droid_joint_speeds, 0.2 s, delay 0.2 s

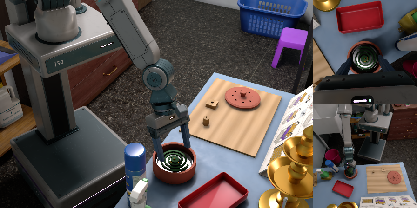R joints 11 53 17 92 138 -21 38, 698 -2 775, 35 -3 -94, -7 -100 0, 80. Torso joints 485. Camera 1251 -527 1539, -60 50 -62, 64 77 0

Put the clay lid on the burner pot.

[-0.33, -0.15, -0.02, 0.13, 0.11, 0.02, -0.07, 0.30, -0.002]
